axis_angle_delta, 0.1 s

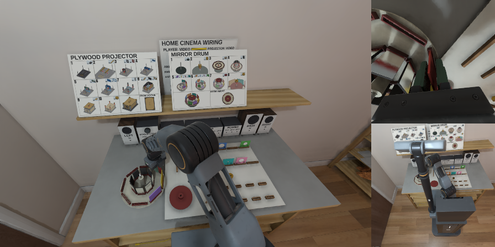R 470 264 88, 1 0 -100, 69 -72 1, 15. Base. Head -6 39. Camera 25 158 740, 77 -8 -63, -10 -100 0

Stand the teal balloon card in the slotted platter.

position: 0.0 0.0 0.9
base: 0.0 0.0 0.0
